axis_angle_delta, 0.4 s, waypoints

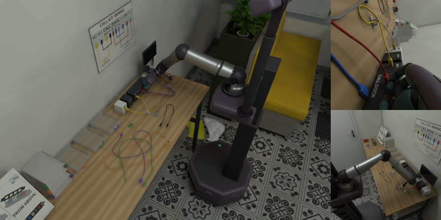R 695 39 863, 61 24 -76, -16 97 18, 12, tips 18 28 105, 18 64 109, 7 45 62, -10 43 56, -22 41 51. Base. Camera -122 1251 2112, 32 -62 -72, -88 -47 0

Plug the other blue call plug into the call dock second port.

position: -2.4 -0.5 3.6; rotation: -0.63 -0.16 -0.76 3.4; gripper: 1.3; thumb: -0.1 0.0 0.1; index: -0.1 0.2 0.0; middle: 0.0 0.0 0.1; ring: 0.0 0.0 0.1; little: 0.0 0.0 0.1
base: 0.0 0.0 0.0
